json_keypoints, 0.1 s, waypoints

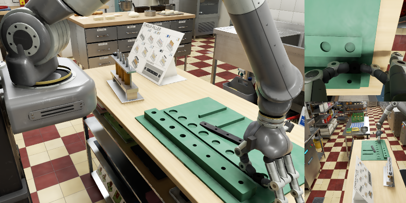R 507 -327 876, 0 -3 -100, -2 -100 3, 24, tips 0 -26 157, 30 103 173, 0 21 159, -30 99 175. Base. Camera -19 -650 1375, 46 78 -44, 86 -51 0
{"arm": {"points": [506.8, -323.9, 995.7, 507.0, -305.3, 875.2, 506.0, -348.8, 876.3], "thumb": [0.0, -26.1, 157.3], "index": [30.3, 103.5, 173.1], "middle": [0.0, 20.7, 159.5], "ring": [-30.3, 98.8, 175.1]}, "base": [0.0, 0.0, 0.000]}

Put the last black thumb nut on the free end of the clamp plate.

{"arm": {"points": [506.5, -320.9, 1005.1, 506.5, -309.2, 884.7, 505.8, -338.6, 885.5], "thumb": [0.0, -19.7, 155.0], "index": [30.3, 108.8, 169.0], "middle": [0.0, 10.0, 155.0], "ring": [-30.3, 98.5, 175.3]}, "base": [0.0, 0.0, 0.001]}
